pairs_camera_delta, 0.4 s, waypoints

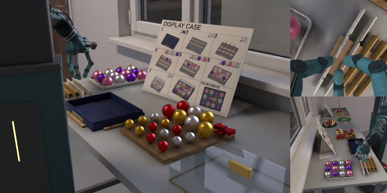R -267 -88 1420, 7 97 24, -88 18 -45, 19, tips 0 -18 152, 16 9 152, -15 9 152. Base. Camera 449, -3 -94 -33

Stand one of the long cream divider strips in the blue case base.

position x=-1 y=+36 z=+13 rotation rx=+0.2 ry=+0.0 rz=+0.0 grip=+1 thumb thumb_x=+0 thumb_y=-1 thumb_z=+0 index index_x=+0 index_y=+0 index_z=+0 middle middle_x=+0 middle_y=+0 middle_z=+0 | base forward=+0 left=+0 turn_left=+0.0
